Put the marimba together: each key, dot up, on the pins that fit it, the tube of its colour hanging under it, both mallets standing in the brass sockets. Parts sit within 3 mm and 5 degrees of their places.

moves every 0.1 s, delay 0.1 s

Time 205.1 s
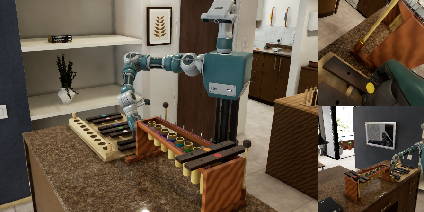C519 R483659587501600500556499417015t515525624i515567625m506543571r491540563l479539557e467579681

R502474500m500500497l500500498
R502477500m500500497r500500497l500501498
R502486500
Rm500500497r499501497l500501498
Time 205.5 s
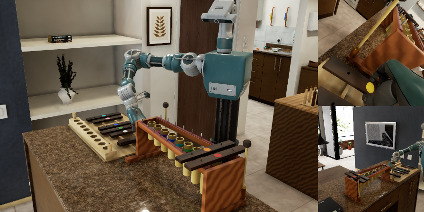C519 R483649587501600500556499417014t515526624i515567625m507543567r491540559l479540554e468575682

hold
Rm500500497l500501498
R502498500
R501488500m500501498r500501499
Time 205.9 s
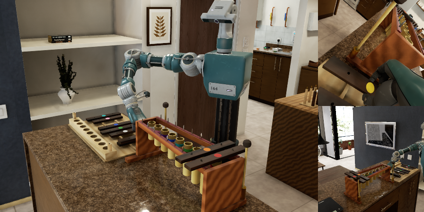C519 R483649587501600500556499417014t515526624i515567625m507543564r490541557l478541552e468575683

R499475499
R498460498
R497450497m500501500r500502499l500500499
R496442496
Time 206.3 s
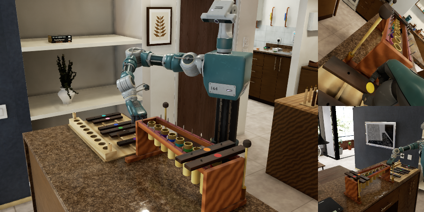C519 R482640586501600500556499417015t516526624i515567625m507544563r490541556l478542552e469572684

R495438495499500500500
R495436495
R497438494
R505444485
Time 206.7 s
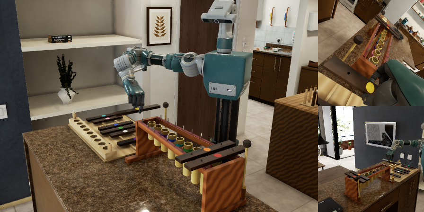C519 R479612584501600498555498417015t516526624i515567625m507545563r490543556l478542551e469571684

R513453473500500500500e482524458
R525471459e481523444
R533489451e485520439
R538500448
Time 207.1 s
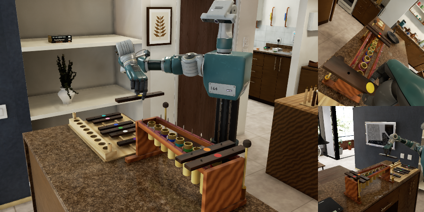C519 R485596572501600498556498417015t516526624i515567625m507545563r490543556l478542551e463580668

R539502449
R539503450
R539503450
R538502449
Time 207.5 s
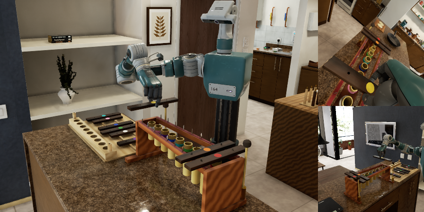C519 R500597550501600499556499417015t516526624i515567625m507545563r490543556l478542551e461586641

R538503449
R538503449
R538503450
R538503450
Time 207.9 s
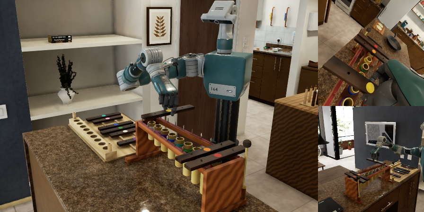C519 R515599529500600499556499417015t516526624i515567625m507545563r490543556l478542551e466588616

R538503449e527496452
R537503449e530494454
R536505451e531492458
R530513460e527499468
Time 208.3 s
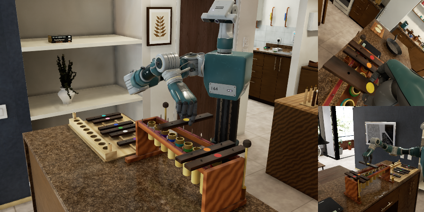C519 R530600508500600499556499417015t516526624i515567625m507545563r490543556l478542551e478586595

R522520471e521507479
R511523484
R504521494
R500512500
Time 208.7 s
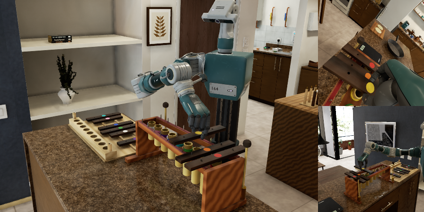C519 R538608497500600499556499417015t516526624i515567625m507545563r490543556l478542551e487587585

R501504501
hold
hold
hold
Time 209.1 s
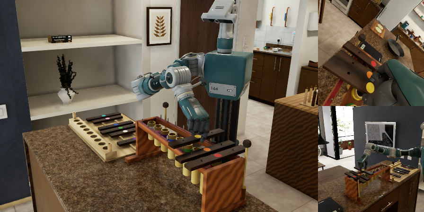C519 R538610497500600498556498417015t516526624i515567625m507545563r490543556l478542551e487589585

hold
R501500502
hold
hold
hold
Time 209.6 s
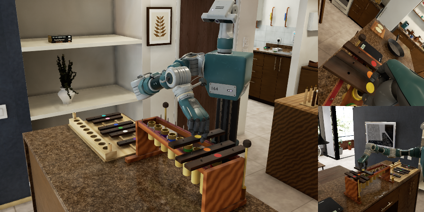C519 R538610498500600498556498417015t516526624i515567625m507545563r490543556l478542551e486589586

R501502500
R501505500499500500500
R501506501
R501505501
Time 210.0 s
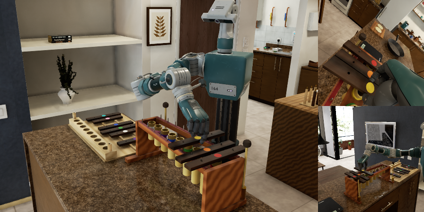C519 R538611497501600498556498417015t516526624i515567625m507545563r490543556l478542551e486590586

R502504501
R502505500
hold
hold
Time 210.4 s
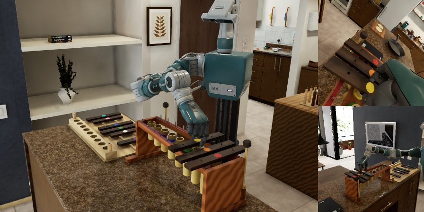C519 R538614497501600498556498417015t516526624i515567625m507545563r490543556l478542551e486591586

R502499501
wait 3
R502505501
R502510501t501513497i502487496
R502509501501499500500t500504499i500495499
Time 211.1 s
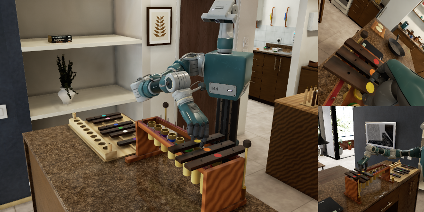C519 R538615497501600497556498417015t516526624i515567625m507545563r490543556l478542551e486592587

Rt500499500i500501500
R502500501500500500500t500499500i500501500
Rt500499500i500502500
Rt500498500i500502500
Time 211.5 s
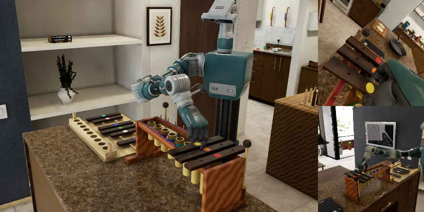C519 R538617498501600498556498417018t515524624i515569626m507545563r490543556l478542551e486593587

Rt500497500i500502500
Rt500498500
Ri500502500
hold
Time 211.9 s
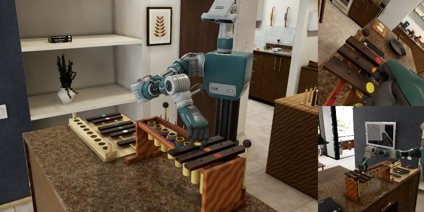C519 R538617498501600498556498417021t515522624i515571625m507545563r490543556l478542551e486593587

hold
hold
R502487500
R501475502501500500500i501501500
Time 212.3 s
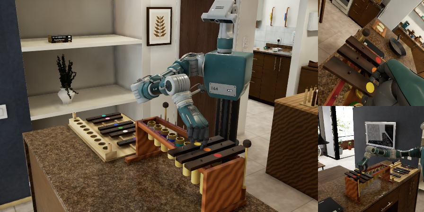C519 R538617498501600498556498417022t515522624i515571625m507545563r490543556l478542551e486593587

R495468512i500501500m500499503r500498502l500499502
R487471524502500501500t500499500i500501500m500500506r500499504l500499503
R477480539m500500506r500497505l501498506
R471491550m500500506r500499506l501500504e468500540
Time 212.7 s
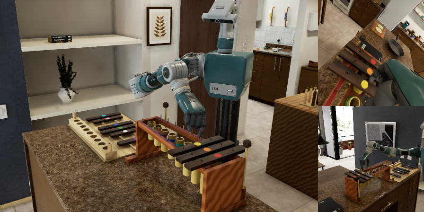C519 R534605504500600500556500417022t515521624i515573625m507544567r490542558l478541553e483588588

R467499556m500499505l500500502
R467500557m500499504r500500504l500500502
R468501556r500500502
R469501555r500500502
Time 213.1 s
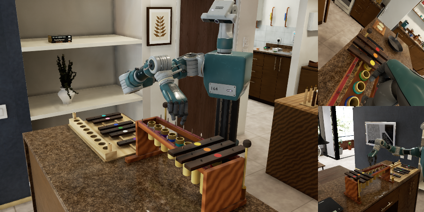C519 R520604526500600499556499417023t515521624i515573625m507543573r490540564l478540557e470589607

R468501555l501500501
R468500556r500500501
R467500556l500500501
R468500556
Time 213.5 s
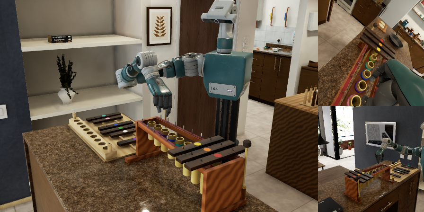C519 R508604546500600499556499417023t515521624i515573625m507543574r490540566l479540558e462590632

R468500556l500499501
R468500556
R467502556
R467504555
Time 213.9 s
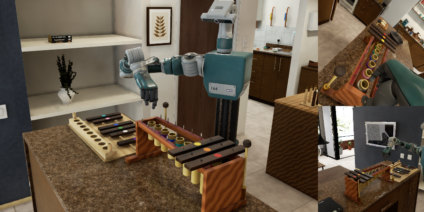C519 R492604572500600499556499417023t515521624i515573625m507543574r490540566l478539559e462584662

R468510553
R469516552e532457557
R470524549e532465546
R470530547
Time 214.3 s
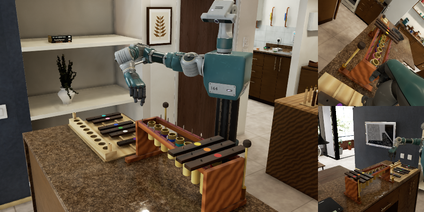C519 R480608591500600500556500417023t515521624i515573625m507543574r490540566l478539559e472567690

R470535546
R471536545
R472537544
R473537544
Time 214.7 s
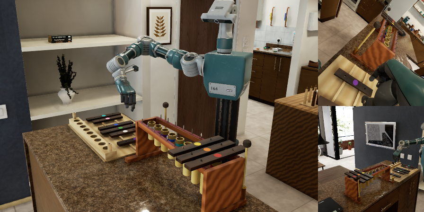C519 R467622610501600500556499417023t515521624i515573625m507543574r490540566l478539559e483558701

R473537543
R475537539
R482538529
R489538518
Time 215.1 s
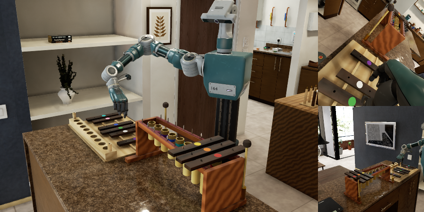C519 R454639629501600500556499417023t515521624i515573625m507543574r490540566l478539559e486557704

R496533508
R499524502
R501513500
hold
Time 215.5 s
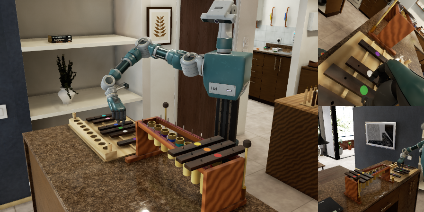C519 R452652633501600500556499417023t515521624i515573625m507543574r490540566l478539559e483561702

R502500500
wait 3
R501499499
hold
R501499499
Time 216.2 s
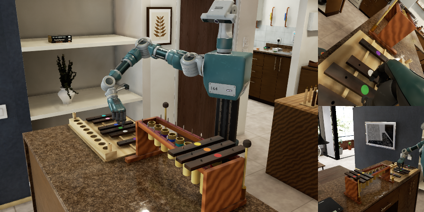C519 R452652632501600500556500417023t515521624i515573625m507543574r490540566l478539559e482561702

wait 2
R501507499
R501514499
R501518499
R501515500
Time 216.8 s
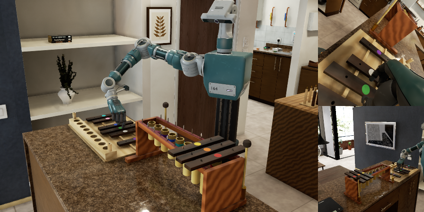C519 R452655632501600500556500417023t515521624i515573625m507543574r490540566l478539559e481562701

R501509500
R501502500
hold
Rt500502500i500497500
